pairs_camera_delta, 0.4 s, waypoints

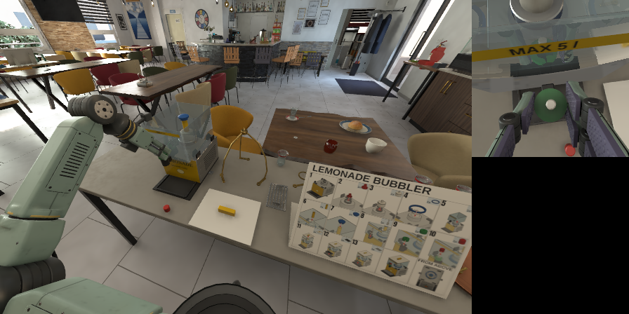R -287 -20 599, 23 38 90, 90 28 -35, 34. Base. Camera 580, 0 -78 -62

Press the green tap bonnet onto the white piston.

position x=+0 y=-5 z=-5 rotation rx=+0.1 ry=+0.0 rz=+0.0 grip=-34
